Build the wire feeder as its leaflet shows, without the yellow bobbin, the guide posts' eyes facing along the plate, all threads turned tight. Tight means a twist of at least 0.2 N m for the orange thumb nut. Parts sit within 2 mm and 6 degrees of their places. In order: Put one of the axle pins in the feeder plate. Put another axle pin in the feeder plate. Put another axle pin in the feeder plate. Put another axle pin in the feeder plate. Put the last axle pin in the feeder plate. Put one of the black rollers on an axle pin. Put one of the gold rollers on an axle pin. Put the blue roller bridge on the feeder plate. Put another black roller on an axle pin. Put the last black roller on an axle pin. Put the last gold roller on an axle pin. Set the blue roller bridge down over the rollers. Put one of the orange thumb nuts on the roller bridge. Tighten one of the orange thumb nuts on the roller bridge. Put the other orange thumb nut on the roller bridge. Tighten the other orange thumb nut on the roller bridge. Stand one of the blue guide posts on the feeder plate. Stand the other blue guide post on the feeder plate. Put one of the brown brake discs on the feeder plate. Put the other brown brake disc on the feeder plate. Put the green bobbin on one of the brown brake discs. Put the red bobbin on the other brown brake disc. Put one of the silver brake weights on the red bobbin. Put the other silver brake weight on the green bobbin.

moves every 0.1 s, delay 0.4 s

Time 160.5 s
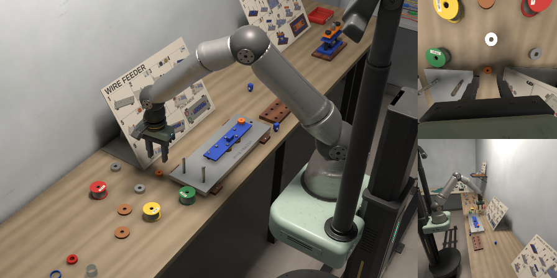C539 R463785573500600500411500545042e528668548

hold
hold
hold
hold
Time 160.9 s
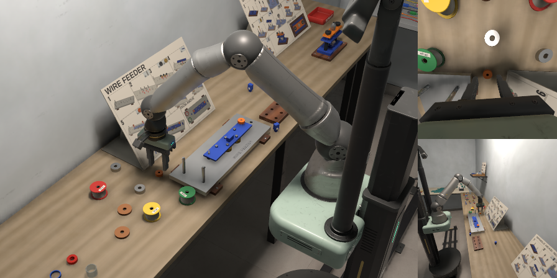C539 R463791573500600500411500545042e525671549

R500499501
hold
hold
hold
